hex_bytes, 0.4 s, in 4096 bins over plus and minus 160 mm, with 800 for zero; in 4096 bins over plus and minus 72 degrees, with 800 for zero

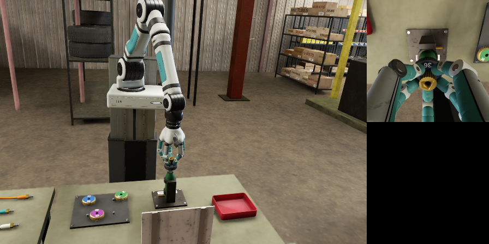R -16 586 1098, 0 100 0, -74 0 67, 27, tips 0 -21 147, 21 -7 147, 12 17 147, -13 18 147, -21 -7 147. Base. Camera 786, 2 35 94, 100 -6 0

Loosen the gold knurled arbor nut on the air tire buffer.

7FE7FC80080380172AF1B8008237E87DB8087E77E07D37DE8147E27E98218117E8800800800
